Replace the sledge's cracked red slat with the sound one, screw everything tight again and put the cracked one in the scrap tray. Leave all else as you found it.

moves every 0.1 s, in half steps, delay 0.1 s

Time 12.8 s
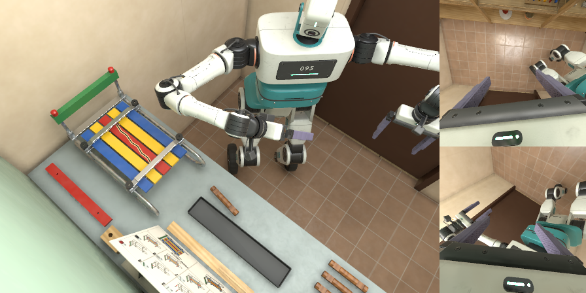C561 R566725391577556530439553559128e460713418 L657748393500600500410500544128e705704446

R592376507585530462500e519502481
R583370490594530465500e523502478
R573372471601528468500e522500480
R561380451609524471500e522506480
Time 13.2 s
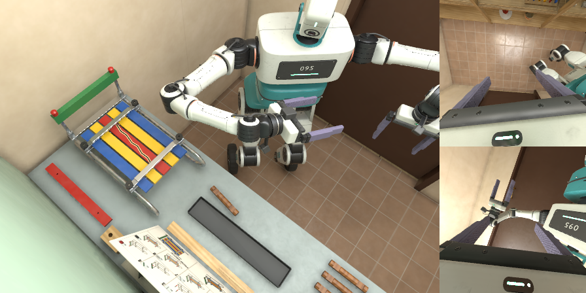C561 R586698392594512532466513593128e464713413 L657748393500600500410500544128e705704446

R551392432616520474500e525504479
R543412412623518478500e524504481
R538436396627514480500e527504480
R535466385630512482500e529502480
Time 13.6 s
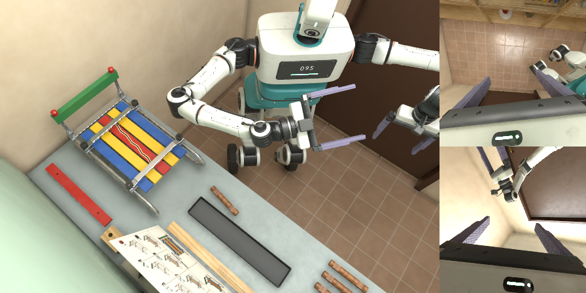C561 R596678378596478515475447581128e470712409 L657748393500600500410500544128e705704446

R534498379634512484500e526504482
R531528380634512484500
R529550388627514485500
R525558404613516489500
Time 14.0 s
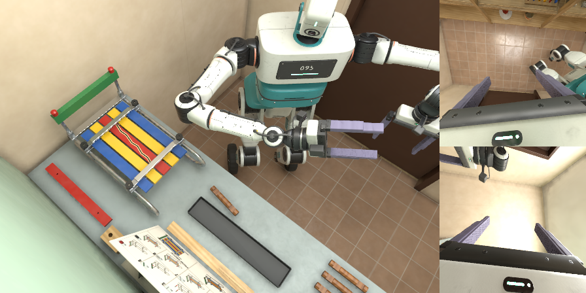C561 R604678350592471473467406491128e476712404 L657748393500600500410500544128e705704446

R517558427597516493500e536522481
R512556449582514496500e532534483
R507560470572510501500e534538484
R506562489568506505500e535536485
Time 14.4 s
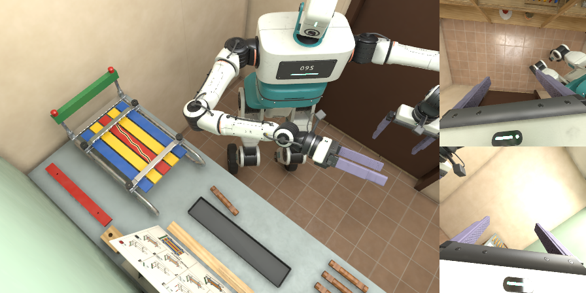C561 R608690336587494451459434436128e484717400 L657748393500600500410500544128e705704446

R509570512568500509500e534530487
R517580532567496516500e536520488
R524590547565492522500e542502486
R530608562566490534500e547476485
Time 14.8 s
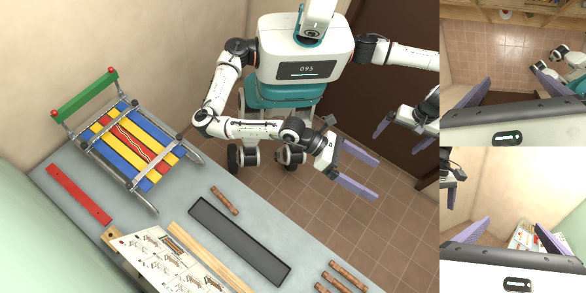C561 R610704339586522454463467413128e491724397 L657748393500600500410500544128e705704446

R526620564563494548500e553444486 Le500500500
R509612555555500555500e553422490
R486592542546506554500e552418496
R467570532538512552500e548420503
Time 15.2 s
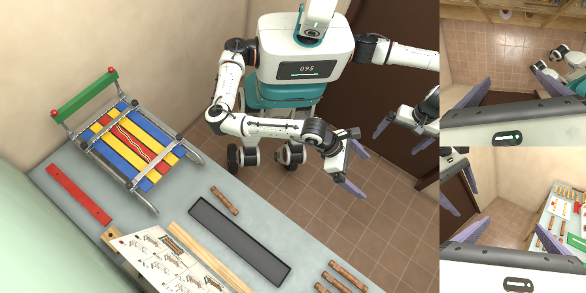C561 R614731353570569480470503405128e501714395 L657748393500600500410500544128e705704446

R454552525530516550500e544428508
R447536522525520546500e542432511
R445520518521520541500e537436516
R443506512516520538500e536442517
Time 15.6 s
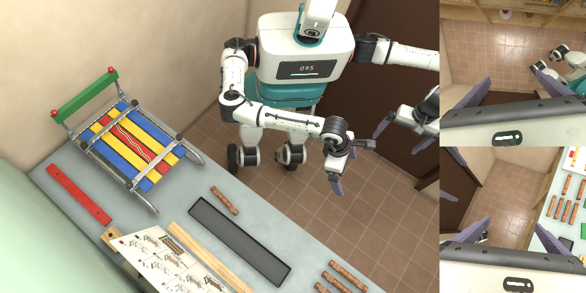C561 R604741359539592492455511411128e511698396 L657748393500600500410500544128e705704446

R447494510513522534500e535448519
R451488510512522529500e531454519
R454484509509520525500e526460519
R459482508506518522500e523466517
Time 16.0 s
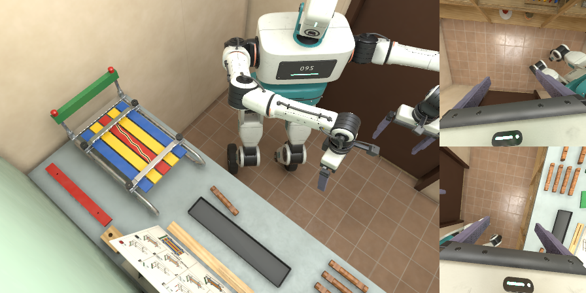C561 R593740361516599497439507421128e518687400 L657748393500600500410500544128e705704446

R468480505507516517500e521472516
R474482506504514514500e516478513
R479484505503510511500e512482511
R485488503502506508500
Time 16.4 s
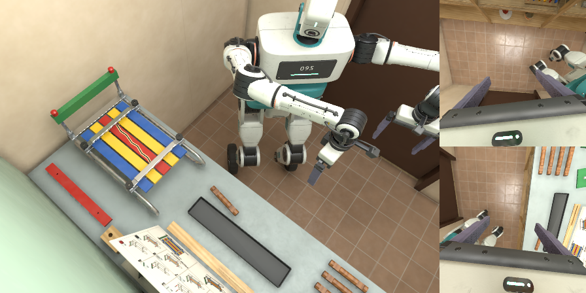C561 R586735362503600499430502429128e521681403 L657748393500600500410500544128e705704446

R492494502500504504500
R496498500
hold
hold
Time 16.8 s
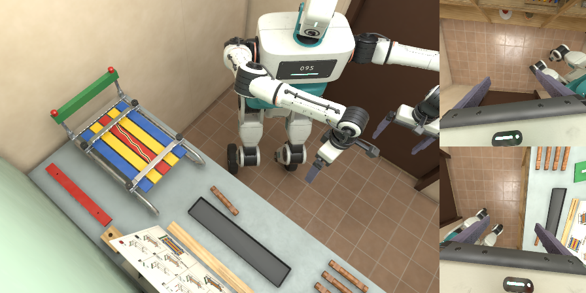C561 R584734363500600500428500431128e522679404 L657748393500600500410500544128e705704446

R500500500
B500500497
B500500490
B499500481
B499500471
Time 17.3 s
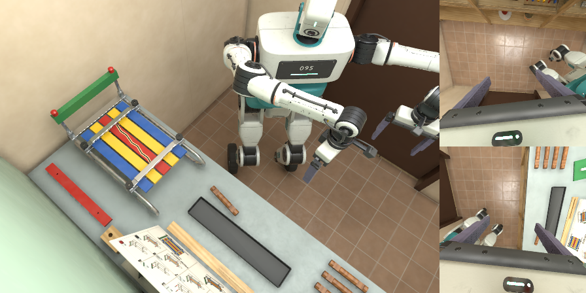C561 R582734363500600500427500432128e521679405 L655748391500600500411500546128e705704444

R497500501 L498500499 B499500462
B499500455
R498500499 L498500499 B499500448
B499500441
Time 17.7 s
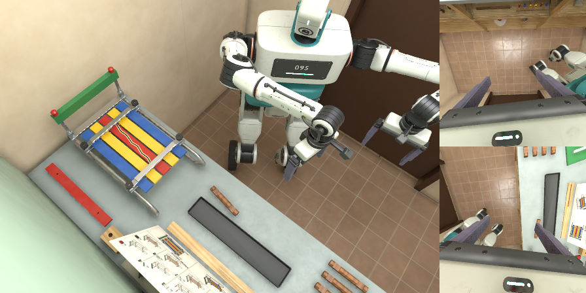C561 R566734363500600500419500441128e512679412 L643748382500600500417500556128e699704431

L498500499 B498500435
B498500430
R497500501 B498500425
B498500422
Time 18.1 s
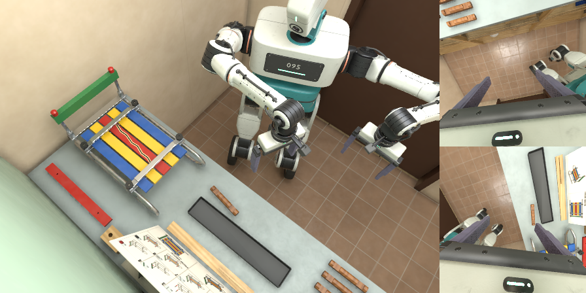C561 R544734367500600500410500457128e499679427 L623748373500600500429500570128e685704408

B498500421
B498500420
B498501420
R502500501502502501500 B498501421
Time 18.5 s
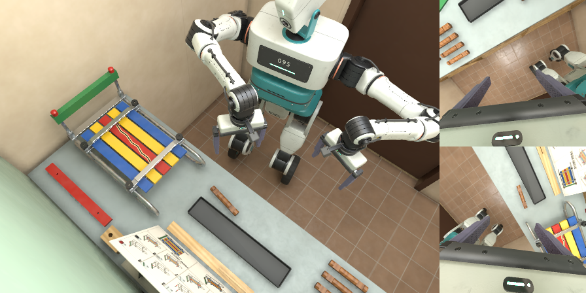C561 R513734381500600499402500483128e486679448 L590748365500600500450500587128e663704385

B498500423
R500500500 B498500426
B498500431
B498500436
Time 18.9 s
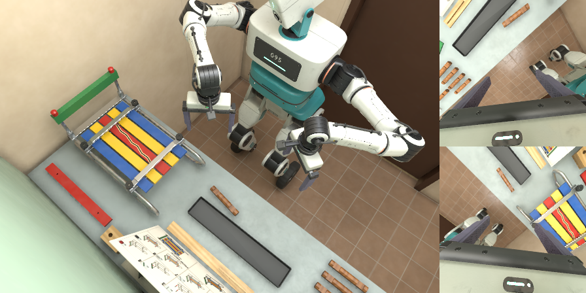C561 R493734397500600500400500504128e480679470 L565748365500600500469500595128e637704368

B499500442
B499500449
R501500498 B499500457
R503500499500498500500 B499500465
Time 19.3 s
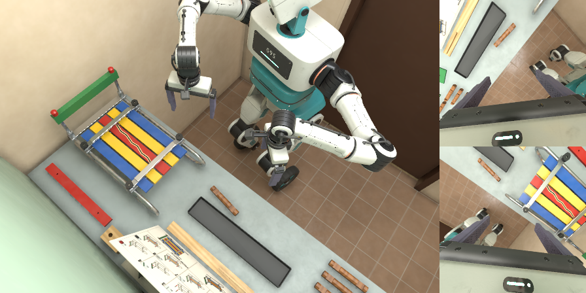C561 R478734414500600500402500522128e478679489 L543748370500600500487500599128e614704360

R503500499 L503500499 B499500474
B499500483
R501500498 L503500499 B500500492
B506500502
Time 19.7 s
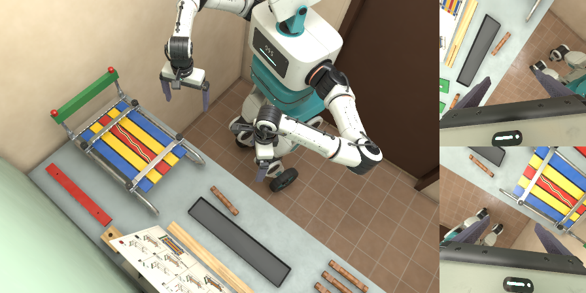C561 R472734423500600500405500530128e479679497 L533748374500600500496500600128e603704357

R501500498 B520500515
B535501527
B545501534
R498502495 L500502496 B547501535
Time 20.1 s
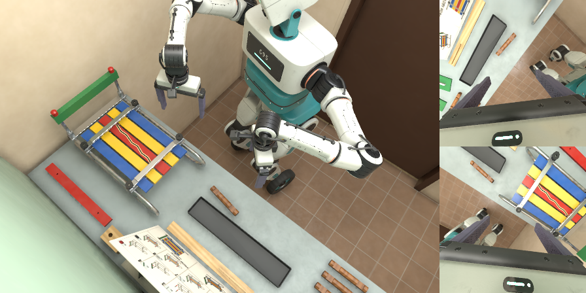C561 R467734412500600500403500524128e472679489 L532748366500600500490500600128e602704354

B540501530
L502498501 B525501519
R503498504 L501498503
B500500501
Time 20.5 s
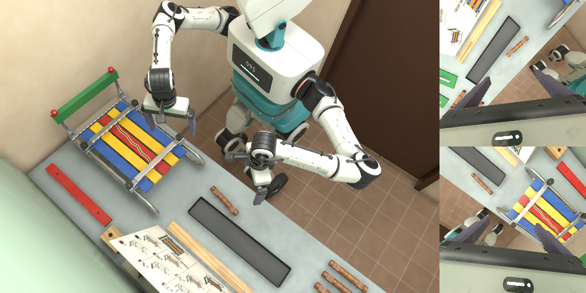C561 R461734394501600501401500517128e459679469 L529748353500600500482499598128e601704347

B499500500
B502500501
B504500502
B505500504
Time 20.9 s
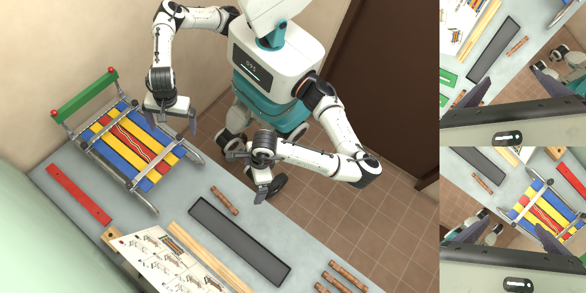C561 R462734394500600500401500517128e459679469 L529748353500600500482500598128e600704347

R499500502 B505500504
B506500505
B507500505
B508500506
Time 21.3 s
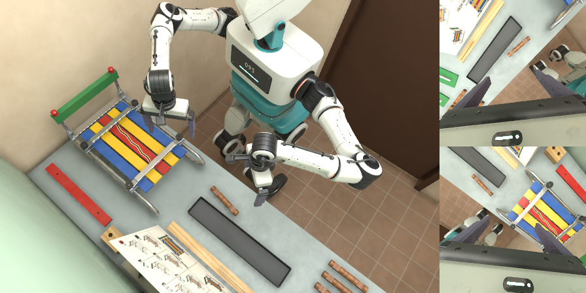C561 R461734392500600500401500515128e457679466 L529748352500600500481500598128e600704346

B508500506
B509500507
B509500507
B509500507
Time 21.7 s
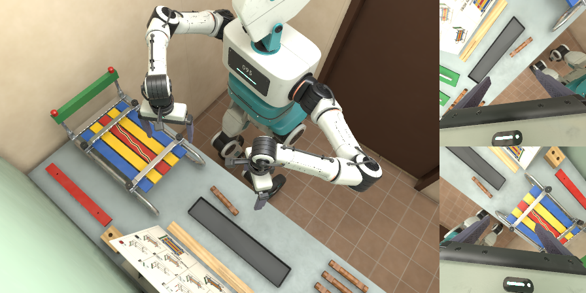C561 R460734387500600500401500513128e455679462 L529748349500600500479500598128e600704344

B510500507
B510500508
B511500508
B511500508
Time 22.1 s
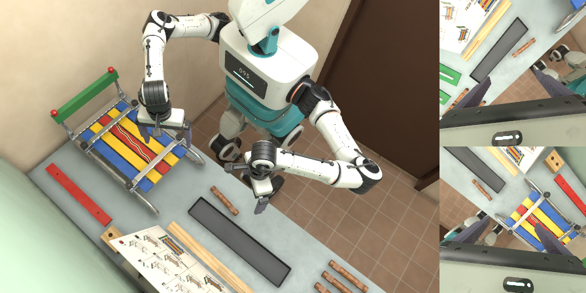C561 R458734383500600500401500511128e452679457 L528748346500600500477500597128e600704343

B511500508
B510500508
B510500508
B510500508
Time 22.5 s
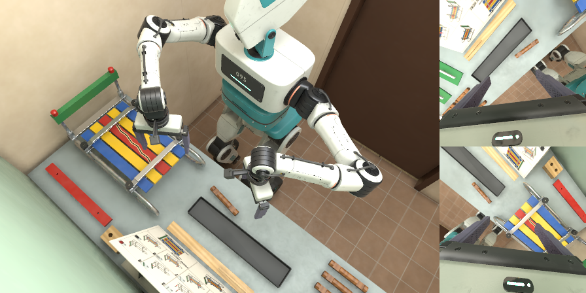C561 R457734377500600500400500509128e449679451 L528748341500600500474500597128e600704341

B510501508
B510501507
L500500500 B510500507
B509500507
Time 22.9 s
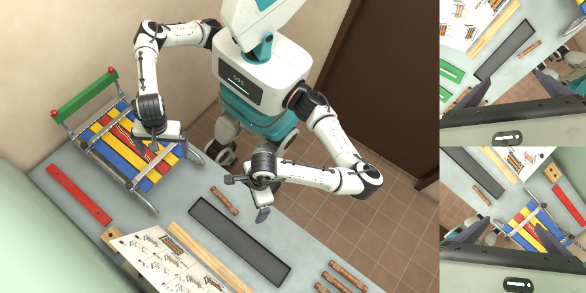C561 R456734371500600500400500506128e446679446 L528748338500600500472500596128e600704339

B508500506
B507500506
B507500505
B506500505
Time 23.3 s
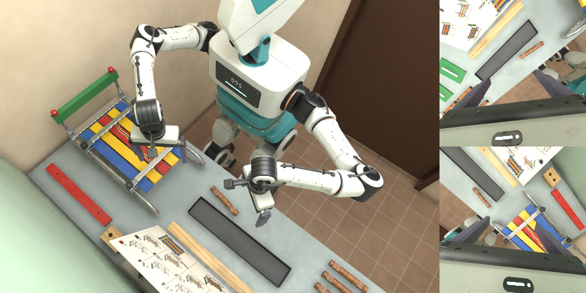C561 R456734368500600500400500505128e444679441 L528748335500600500470500596128e599704337

B505500504
B505500504
B504500503
B503500502
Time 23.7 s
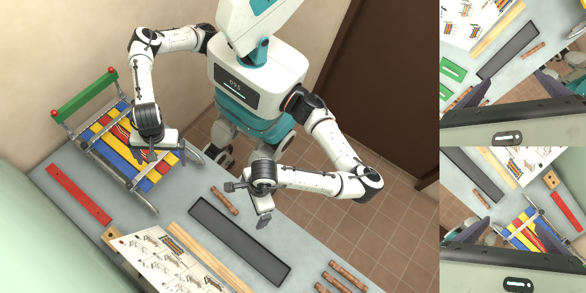C561 R455734365500600500400500503128e442679438 L528748333500600500469500595128e599704336

hold
hold
hold
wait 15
R483504507500518500460 L488502514500518500460
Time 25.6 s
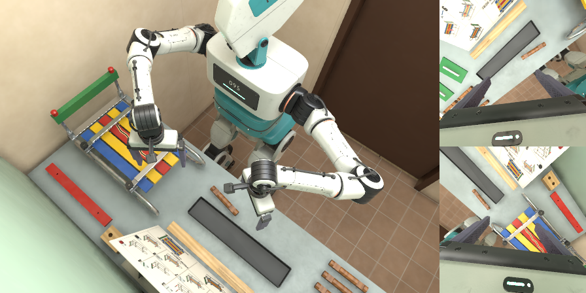C561 R455734364500600500400500503128e442679437 L528748333500600500469500595128e599704336

R464510517500538500460 L474504531500540500460
R439518528500558500460 L457506550500564500460
R425522534500574500500e461498543 L447508564500582500460
R415524538500584500460e462496545 L442510573500592500460
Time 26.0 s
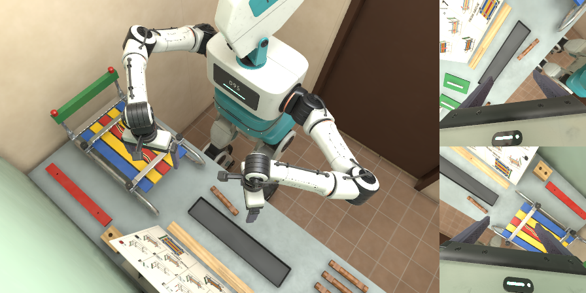C561 R450736366500600500403500522128e437679441 L524748337500600500489500599113e594703334

R412524541500588500460e464500546 L438510576500596500460
R409526542500590500460e466504545 L438510576500596500462
R409526542501592498460e471504541 L438510576500598500500
R409524542500592500460 L438510576502598501500
